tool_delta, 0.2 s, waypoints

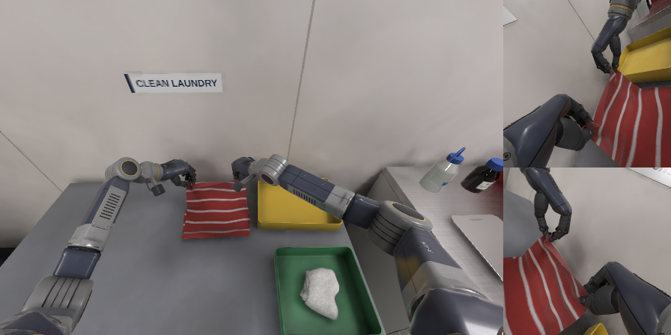R -48 564 514, -16 97 20, -59 -25 76, 0, tips 13 40 125, 21 51 126, 4 51 126, -13 47 122, -27 49 109. L -230 565 498, 17 97 19, -65 25 -72, 0, tips 16 -43 122, 21 -58 125, 4 -57 124, -13 -54 122, -28 -56 110. Base. Head 0 44. Camera 706, 0 70 72, 100 0 0

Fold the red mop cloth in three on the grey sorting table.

R499502508501499500500t503519493i499489495m501494497r500500500l499500500 L496500507500500500500t501492497i500507498m500502499r500500500l500500500
